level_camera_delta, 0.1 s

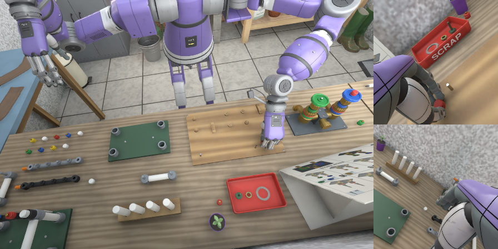R -424 347 442, 0 100 0, 14 0 -99, 96, tips 15 -12 123, 21 106 124, 4 106 125, -13 107 122. L 239 646 306, 0 100 -4, 4 4 100, 10, tips 15 -33 124, 24 -58 125, 6 -58 125, -10 -40 64. Base. Camera 663, -8 85 52, 100 9 0

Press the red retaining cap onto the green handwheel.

L505488502500500500490t501492498i499504499m500504498r500500497 B500500500
